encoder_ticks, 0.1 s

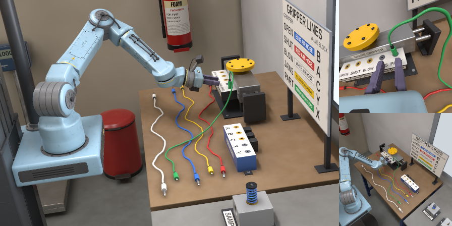R joints -69 68 -65 123 16 -51 -102, 628 161 131, 95 -3 -30, -5 -100 -5, 24. Torso joints 510. Camera 370 -1591 870, 4 90 -43, 99 -9 -11
1263,2823,1311,3451,2230,1468,882,24,510

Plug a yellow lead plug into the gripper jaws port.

1231,2755,1323,3443,2167,1614,876,24,510
